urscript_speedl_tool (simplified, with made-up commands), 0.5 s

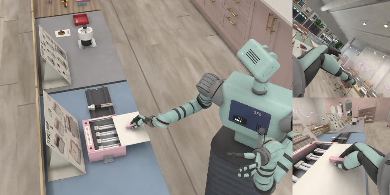R -107 1438 1512, -79 59 -19, -26 -3 97, 2, tips 13 30 104, 13 52 105, 6 38 53. L 272 947 814, -99 -12 -11, -14 24 96, 81, tips 13 10 103, 18 -89 104, 3 -89 105. Base. Camera 1514, -1 63 78, 100 2 0

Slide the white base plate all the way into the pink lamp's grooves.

right: speedl(in_tool([0.070, 0.000, 0.100, -0.02, 0.00, 0.02]), a=5)
right: rq_move(255)
right: set_thumb([0.000, 0.000, 0.000])
right: set_index([0.000, 0.000, 0.000])
right: set_middle([0.000, 0.000, 0.000])
left: speedl(in_tool([0.000, 0.000, 0.000, 0.00, 0.00, 0.00]), a=5)
left: rq_move(0)
left: set_thumb([0.000, 0.000, 0.000])
left: set_index([0.000, 0.000, 0.000])
left: set_middle([0.000, 0.000, 0.000])
set_base([0.000, 0.000, 0.000])
